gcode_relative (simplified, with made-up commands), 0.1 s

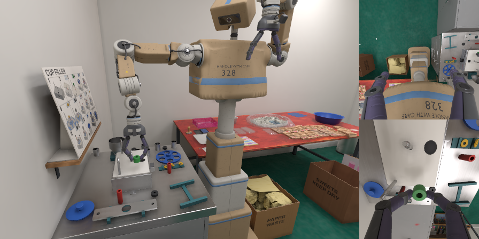R 230 -557 1021, 16 -1 -99, 1 100 0, 23, tips 0 -20 145, 0 20 146. L 283 -16 1440, 0 0 -100, 0 -100 0, 126, tips 0 75 146, 0 -74 147. Base. Camera 941 -549 1409, -92 24 -30, 25 97 0

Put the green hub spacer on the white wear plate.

T1 G91 G1 X-18.2 Y-4.9 Z9.9 A0.0 B0.1 C3.1 S8.5
T2 G91 G1 X0.3 Y0.0 Z-0.1
